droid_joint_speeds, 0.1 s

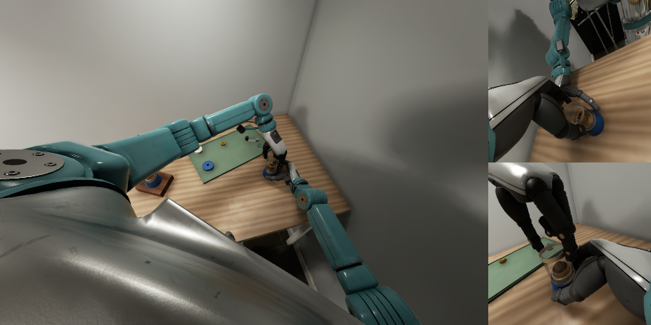R joints 26 -1 -45 65 31 -21 49, 490 127 25, 0 82 -58, 100 0 0, 66, tips 15 6 125, 22 87 126, 4 87 125. L joints 54 24 -50 66 86 -84 -78, 485 133 90, 0 0 -100, 26 97 0, 35, tips 15 -12 125, 15 -80 125, 7 -43 74. Torso joints 418. Base. Head 30 54. Camera 99 37 606, 51 30 -81, 51 -86 0

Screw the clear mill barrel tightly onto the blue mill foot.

[0.00, 0.01, 0.00, 0.01, 0.00, 0.00, 0.00, 0.31, 0.000, 0.000, 0.000, 0.000, 0.000, 0.000, 0.000, 0.000, 0.000, -0.14, 0.32, 0.17, 0.43, 0.03, 0.10, 0.67, 0.80, 0.002, -0.015, 0.000, 0.000, 0.014, 0.000, 0.000, 0.000, 0.000, 0.000, 0.000, 0.000, 0.00, 0.00, 0.00]
